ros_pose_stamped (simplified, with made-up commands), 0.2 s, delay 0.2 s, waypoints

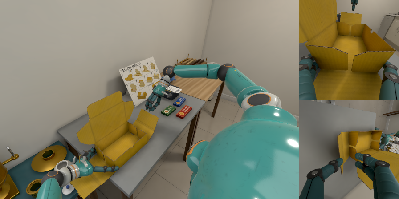R 535 -231 156, 8 58 -81, -1 82 58, 28, tips 0 -23 145, 12 22 147, -12 22 147. L 550 100 31, -1 -93 -37, -100 0 2, 126, tips 0 87 139, 12 -84 141, -12 -81 143. Base. Camera 91 332 679, 53 -65 -54, -77 -64 2
right_pose: {position: {x: 0.5352, y: -0.2307, z: 0.1563}, orientation: {x: 0.005, y: 0.952, z: 0.303, w: 0.039}}
right_gripper: {position: 0.0281}
right_thumb: {thumb_x: 0.0000, thumb_y: -0.0232, thumb_z: 0.1453}
right_index: {index_x: 0.0115, index_y: 0.0221, index_z: 0.1465}
right_middle: {middle_x: -0.0115, middle_y: 0.0219, middle_z: 0.1467}
left_pose: {position: {x: 0.5502, y: 0.0998, z: 0.0314}, orientation: {x: 0.590, y: -0.582, z: 0.388, w: 0.403}}
left_gripper: {position: 0.1261}
left_thumb: {thumb_x: 0.0000, thumb_y: 0.0871, thumb_z: 0.1390}
left_index: {index_x: 0.0115, index_y: -0.0837, index_z: 0.1413}
left_middle: {middle_x: -0.0115, middle_y: -0.0809, middle_z: 0.1428}
base: {forward: 0.0000, left: 0.0000, turn_left: 0.000}

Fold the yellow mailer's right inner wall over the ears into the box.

right_pose: {position: {x: 0.5263, y: -0.2743, z: 0.1257}, orientation: {x: -0.001, y: 0.899, z: 0.438, w: 0.003}}
right_gripper: {position: 0.0297}
right_thumb: {thumb_x: 0.0000, thumb_y: -0.0240, thumb_z: 0.1453}
right_index: {index_x: 0.0115, index_y: 0.0226, index_z: 0.1465}
right_middle: {middle_x: -0.0115, middle_y: 0.0228, middle_z: 0.1468}
left_pose: {position: {x: 0.5504, y: 0.0999, z: 0.0299}, orientation: {x: 0.588, y: -0.584, z: 0.392, w: 0.400}}
left_thumb: {thumb_x: 0.0000, thumb_y: 0.0811, thumb_z: 0.1422}
left_index: {index_x: 0.0115, index_y: -0.0788, index_z: 0.1437}
left_middle: {middle_x: -0.0115, middle_y: -0.0782, middle_z: 0.1441}
base: {forward: 0.0001, left: 0.0000, turn_left: 0.000}
